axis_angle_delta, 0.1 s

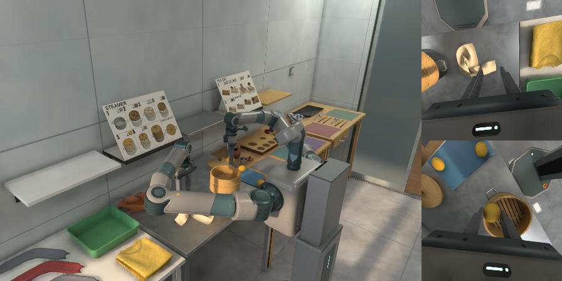R 517 -121 235, 0 -1 -100, -73 68 -1, 48. L 500 278 198, -1 0 -100, -4 100 0, 50. Base. Camera -549 1257 1126, 61 -68 -40, -74 -67 1

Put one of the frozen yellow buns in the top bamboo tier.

right position: 0.6 5.8 -0.1; rotation: 0.89 -0.46 0.02 0.4; gripper: 4.7
left position: 0.0 0.0 0.0
base: 0.0 0.0 0.0
